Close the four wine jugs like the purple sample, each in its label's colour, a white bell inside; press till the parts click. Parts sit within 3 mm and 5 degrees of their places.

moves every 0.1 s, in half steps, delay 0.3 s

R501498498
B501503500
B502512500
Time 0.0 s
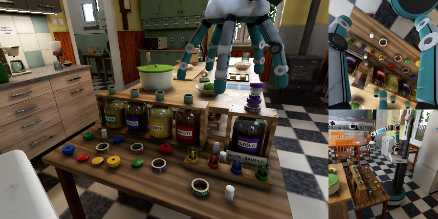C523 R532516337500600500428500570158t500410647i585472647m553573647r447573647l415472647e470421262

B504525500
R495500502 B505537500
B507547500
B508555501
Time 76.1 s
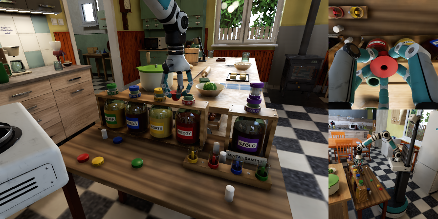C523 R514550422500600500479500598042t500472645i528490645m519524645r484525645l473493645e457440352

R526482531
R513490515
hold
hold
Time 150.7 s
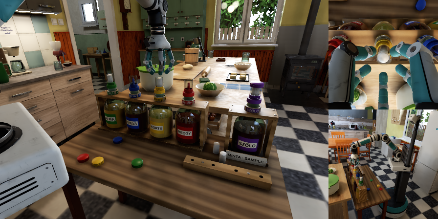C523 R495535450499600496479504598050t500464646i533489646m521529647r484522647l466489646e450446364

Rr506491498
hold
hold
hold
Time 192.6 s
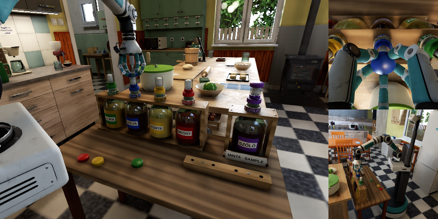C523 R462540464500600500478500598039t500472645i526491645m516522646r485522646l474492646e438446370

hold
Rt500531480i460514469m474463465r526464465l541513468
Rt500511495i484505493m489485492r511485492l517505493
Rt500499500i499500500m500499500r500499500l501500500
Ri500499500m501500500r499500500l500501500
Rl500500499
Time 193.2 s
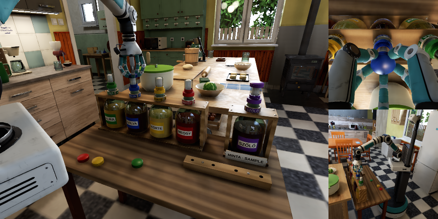C523 R462541464500600501478499598039t500472645i527491646m516522646r485523646l474492646e438447370

Rt500500499i500500499m500500499r500500499l500500499
Rt500498499i501500499m501501499r499502499l498500499
Rt500493500i506498500m505507500r495507500l493498500
Rt500488501i511497500m508511500r492511500l488496500
Rt500487501i513496500m508512500r492511500l487495500
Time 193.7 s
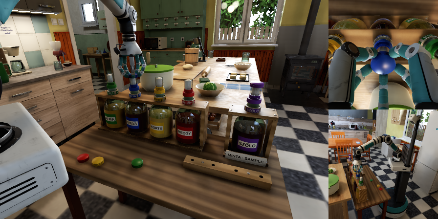C523 R462541464500600501478499598044t500469646i529490646m518524646r483524646l471491646e438447370

Rt500489500i511497500m506509500r493508500l490496500
Rt500495500
hold
Ri501499501
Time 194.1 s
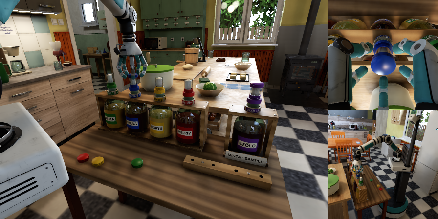C523 R462541464500600500478500598070t500456646i540487646m526535646r476535646l459487646e438447370

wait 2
R501502498
R499518497500502500500
R500540496
R500562496
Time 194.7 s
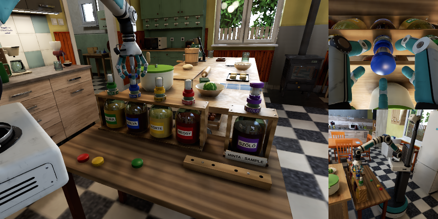C523 R462541464500600500478500598078t500453646i545485647m528538646r473538646l456486646e438447370

R501574498
R499570497
R500558496
R500548496
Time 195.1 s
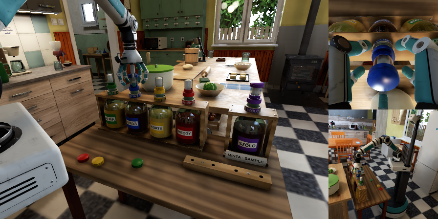C523 R462552464500600500479500598078t500453646i545485647m528538646r473538646l456486646e439449372

R501546498
R499540497
R500544496
R501510494
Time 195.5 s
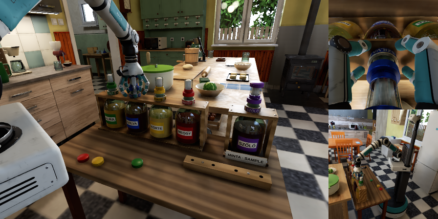C523 R462564464500600501479499598078t500453646i545485647m528538646r473538646l456486646e440454376

R501472494
R500466496
hold
hold
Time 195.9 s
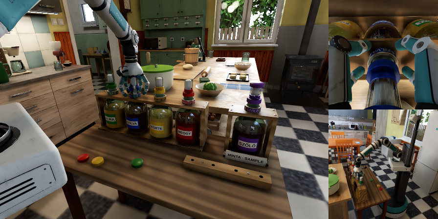C523 R462564464500600500479500598078t500453646i545485647m528538646r473538646l456486646e440455377

hold
R501472498t500501501i498501500m499499501r501499501l501500501
R501446498t500504501i495502500m497496501r503497501l504501501
R500422496t500504500m497496500r503496500
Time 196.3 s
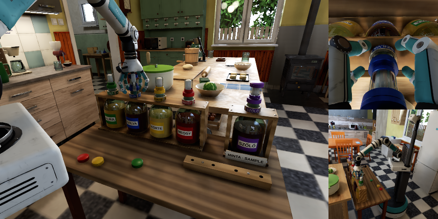C523 R462560464500600500479500598078t500453646i545485647m528538646r472538646l456486646e439453375

R500410496t500501500i499501500m499499500r501499500l501500500
R498406495t500511497i485505496m491487496r509487496l515505496
R495414487t500502500i498501500m499498500r501498500l502501500
R480430456t500507498i491503497m494492497r506492497l509503497
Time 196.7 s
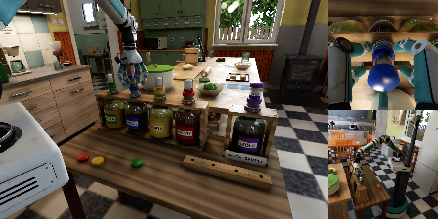C523 R462547464500600500479500598070t500456647i541487647m525535647r475535647l459487647e438449372

R466454422500502500500t500497501i506498501m503505501r497504501l495498501
R458488405500506500500
R458522405500506500500i506498502
R461550413498506499500
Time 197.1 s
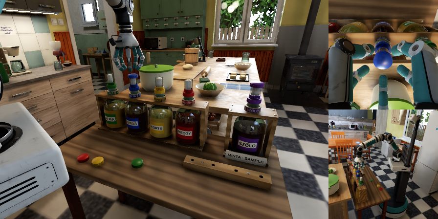C523 R459531458500600501479499598056t500463645i533489645m521528645r479528645l466489645e436441364

R464566421497506501500
R468576429499506502500
R470582434500504500500
R470586439500504500500
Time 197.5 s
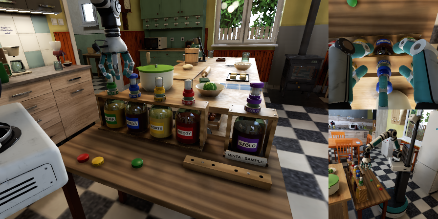C523 R450538439501600500484500599065t500460646i539487647m524533646r476532646l461487646e431431349

R471588442
R472588444500502500500
R471588446500502500500
R471590446
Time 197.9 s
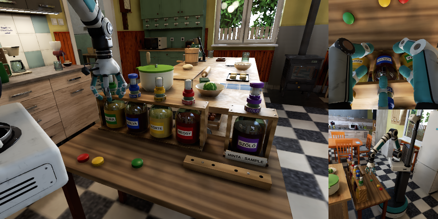C523 R444556425500600500487500599065t500459646i539487647m524533646r476533646l461487646e429429347

R471590446
R471590446
R470588448
R471580450
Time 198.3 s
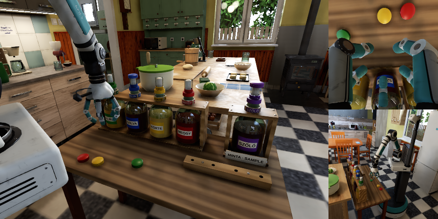C523 R437577414500600500488500599065t500459646i539487647m524533646r476533646l461487646e428432352

R475568457
R480552465
R487536475
R493518486
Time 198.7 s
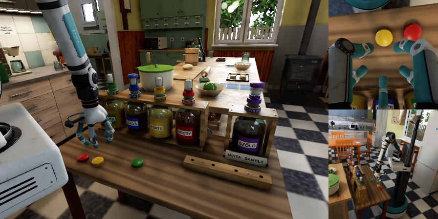C523 R431595403500600500488500599065t500459646i539487647m524533646r476533646l461487646e427438362

hold
hold
hold
hold
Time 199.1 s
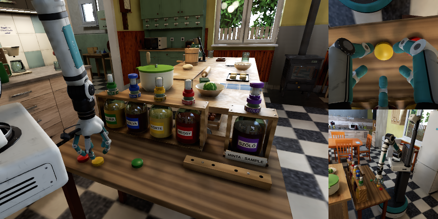C523 R428602399500600500488500599065t500459646i539487647m524533646r476533646l461487646e426443367

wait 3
R501522498500502500500t500503500i496501500m498498500r501498500l502501500
R498544499t500504500i495502500m497496500r502497500l504502500
R498550499t500504500i495502500
R499546497t500504500i495502500m498496500r502497500l504501500
R501534498t500504500i495501500m498496500r502497500l504501500
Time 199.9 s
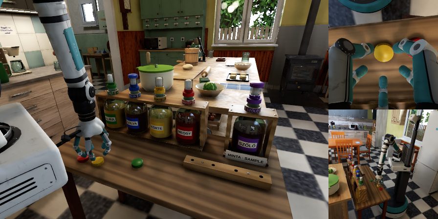C523 R428606399500600500489500599063t500461646i538488647m523532646r477532646l462487646e426444369

R501518498t500504500i495501500m497496500r502497500l504501500
R501506498t500504500i495501500m497497500r502497500l504501500
Rt500504500i495502500m497497500r502497500l504501500
Rt500504500i495502499m497496500r502497500l504501500
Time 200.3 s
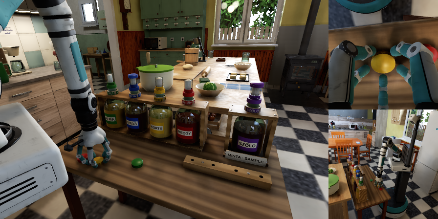C523 R428615399500600500489500599053t500466646i532490647m520528646r479528646l467489646e427452377

Rt500504500i495502499r502497500l504501500
Rt500501500i498501500m500499500r501500500l501500500
Rt500516492i477508487m486481488r514481489l522508488
R501496498t500531480i458513468m475465469r526465470l541514470
R504480502t500539469i450516449m469458451r531458452l550516452
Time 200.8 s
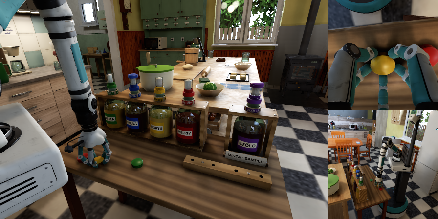C523 R428615399500600500489500599045t500471647i527491647m517524647r481526647l470490647e427453377

R508462506t500538471i451516451m470459453r530458454l549515454
R521444516t500537472i452516452
R532430527m469460454
R541420535
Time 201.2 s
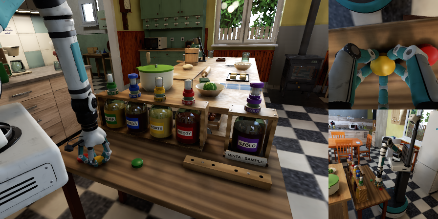C523 R429614400500600500489500599040t500474645i524492646m517522645r483524645l472492645e427452376

R546414540
R549412543
R551412544
R552414542
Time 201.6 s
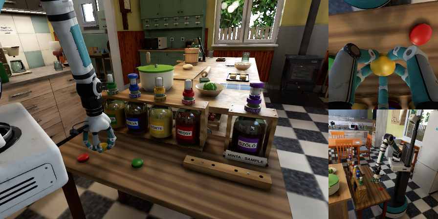C523 R435600405500600500489500599040t500474644i524493645m517522645r483524645l473492645e430442367

R552414542t500536473i452515453m468461454
R552414542
R552414542
R554414541
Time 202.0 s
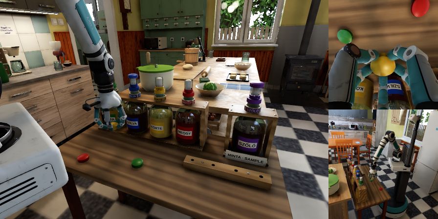C523 R446580415500600500489500599039t500474644i524493645m517522645r483524645l473492645e433435357

R554416541
R555416539
R559418541
R560420542
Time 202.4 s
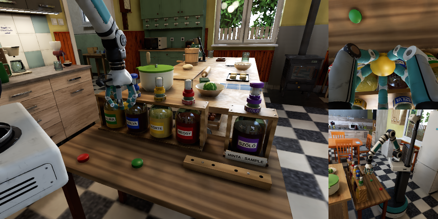C523 R458562425500600500489500599040t500474644i524493645m516522645r482524645l473491645e435432351

R564424543
R570432546
R576442546
R572456545
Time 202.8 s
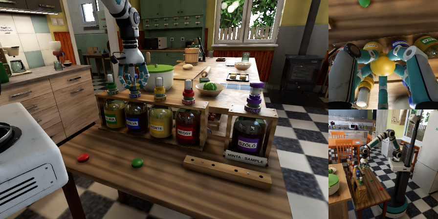C523 R470544434500600500489500599040t500474644i524493645m516522645r482524645l473491645e438433351

R565470541
R552484531
R537492520
R518496510i452514453m468461454r531459454
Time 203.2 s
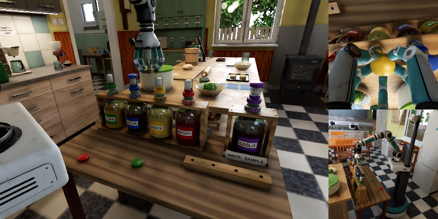C523 R486531445500600500489500599040t500474644i524493645m516522645r482524645l473491645e445438357

hold
hold
R500498496
R502498496
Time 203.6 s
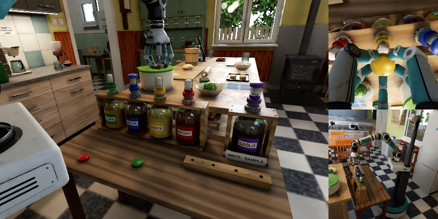C523 R495529451500600500489500599040t500474644i524493645m516522645r482524645l473491645e449444362

hold
hold
hold
hold
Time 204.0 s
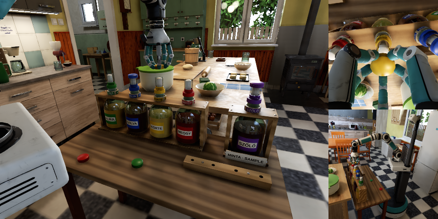C523 R495529451500600500489500599040t500474644i524493645m516522645r482524645l472491645e449443362

R498514495
R497530492
R498538495
R498536495
R500528496t500536474i452513454m467462454r532459454l549516454
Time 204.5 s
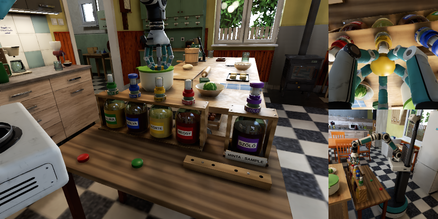C523 R494532450500600500489500599040t500474644i524493645m516522645r482524645l472491645e449444362

R500520496
R499514497
R499510497
R501504498
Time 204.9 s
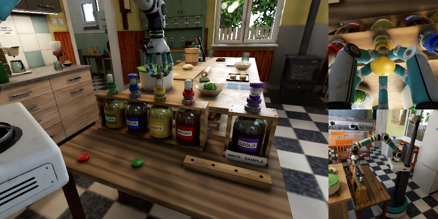C523 R494539450500600500489500599040t500474645i524492645m515523645r483524645l472492645e450445363

hold
hold
Rt500528482i460512468m474466468r527465468l541513468
Rt500510495i484505492m489487492r511486492l517505492
Rt500499500i499500500m499500500r500500501l501500500
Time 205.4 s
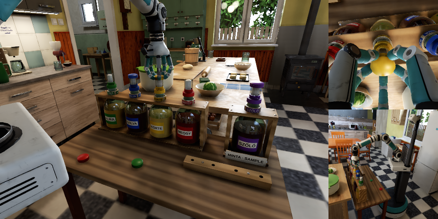C523 R494541450500600500489500599040t500474645i524492645m515523645r483524645l472492645e450445364

R502500496i499500500m499500500l499500500
Ri500500499m499500500r500500499
Rt500500499m499500499r500500499
Rt500498499i501499499m500502499r499501499l498499499
Rt500492500i508497500m504506499r496505500l494498500
Rt500486501i514495500m507510500r493510500l488496500
Rt500485502i516495501m509511501r492511501l488496501
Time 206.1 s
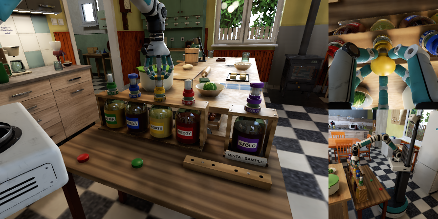C523 R494541450500600500489500599045t500472645i527492646m517525646r481526646l470491646e450445364

Rm507508501r494508501l490496501
Rt500495501r497504501
Rr499501500
Rt500499500
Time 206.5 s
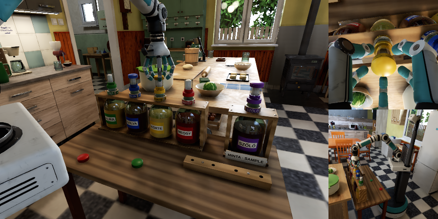C523 R495542450500600500489500599067t500459646i539488646m523534646r475534646l461488646e450446364

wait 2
R499500497
R501518498
R503540499500502500500
R503562499
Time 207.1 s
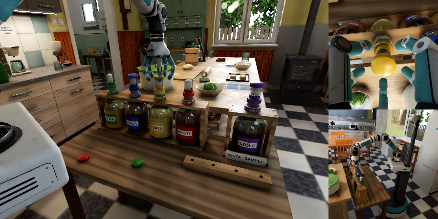C523 R494542450500600500489500599077t500453646i544486647m527538646r473538646l455485646e450445364

R501574498
R500570496
R500558496
R500550496
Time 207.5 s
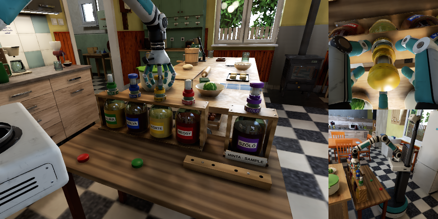C523 R495552450500600500490500600077t500453646i544486647m527538646r473538646l455485646e451448366

R499544497
R499540497
R500544496
R499508493
